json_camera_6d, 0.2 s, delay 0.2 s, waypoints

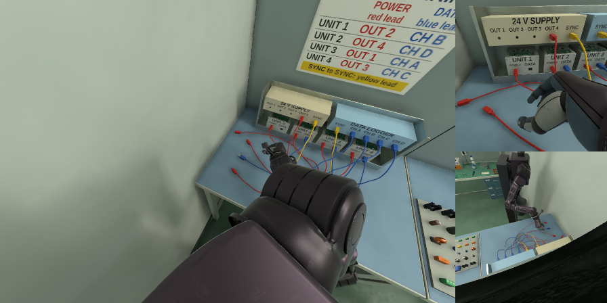R 174 -11 690, -40 1 92, 79 -51 34, 15, tips 12 20 104, 13 59 106, 5 36 63, -8 33 56, -18 33 50. Base. Head -45 55. Camera 1525, 0 -57 -82
{"arm": {"position": [0.174, -0.011, 0.690], "rotation": [-0.470, -0.860, -0.199, 0.788, -0.510, 0.344], "gripper": 0.015, "thumb": [0.012, 0.020, 0.104], "index": [0.013, 0.059, 0.106], "middle": [0.005, 0.036, 0.063], "ring": [-0.008, 0.033, 0.056], "little": [-0.018, 0.033, 0.050]}, "base": [0.000, 0.000, 0.000], "head": [-0.784, 0.961]}

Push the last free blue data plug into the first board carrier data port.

{"arm": {"position": [0.121, 0.025, 0.719], "rotation": [-0.619, -0.750, -0.234, 0.616, -0.648, 0.448], "gripper": 0.015, "thumb": [0.012, 0.020, 0.104], "index": [0.013, 0.059, 0.105], "middle": [0.005, 0.036, 0.063], "ring": [-0.008, 0.034, 0.054], "little": [-0.018, 0.033, 0.049]}, "base": [0.000, 0.000, 0.000], "head": [-0.782, 0.961]}
